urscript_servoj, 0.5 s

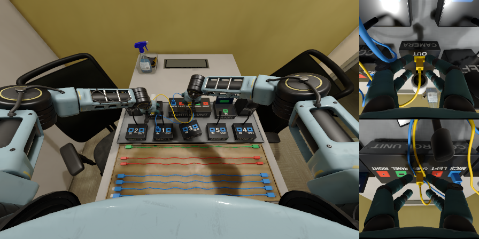R joints 84 18 -110 75 -117 55 160, 607 -64 133, 44 2 -90, -3 100 1, 24, tips 19 -20 131, 19 20 131, -19 22 132, -19 -22 132. L joints 82 34 -114 87 59 -51 -19, 566 161 89, 39 0 -92, 0 100 0, 24, tips 19 20 131, 19 -20 131, -19 -23 132, -19 22 132. Torso joints 749. Base. Head 0 57. Camera 124 0 685, 54 0 -84, 0 -100 0
servoj([1.4689, 0.3090, -1.9235, 1.3149, -2.0339, 0.9572, 2.7988]) # right
rq_move(201) # right
set_thumb([0.019, -0.020, 0.131]) # right
set_index([0.019, 0.020, 0.131]) # right
set_middle([-0.019, 0.022, 0.132]) # right
set_ring([-0.019, -0.022, 0.132]) # right
servoj([1.4292, 0.5909, -1.9868, 1.5270, 1.0278, -0.8938, -0.3391]) # left
rq_move(201) # left
set_thumb([0.019, 0.020, 0.131]) # left
set_index([0.019, -0.020, 0.131]) # left
set_middle([-0.019, -0.023, 0.132]) # left
set_ring([-0.019, 0.022, 0.132]) # left
set_torso([0.749])
set_base([0.000, 0.000, 0.0000])
set_head([-0.0016, 0.9999])

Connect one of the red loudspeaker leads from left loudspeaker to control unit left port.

servoj([1.6143, 0.4804, -1.8034, 1.4144, -1.6157, 1.2195, 2.2334]) # right
rq_move(202) # right
set_middle([-0.019, 0.020, 0.131]) # right
set_ring([-0.019, -0.020, 0.131]) # right
servoj([1.5806, 0.6528, -1.9234, 1.5675, 1.3539, -1.0466, -0.6891]) # left
set_middle([-0.019, -0.020, 0.132]) # left
set_ring([-0.019, 0.021, 0.131]) # left
set_base([0.000, 0.000, 0.0002])
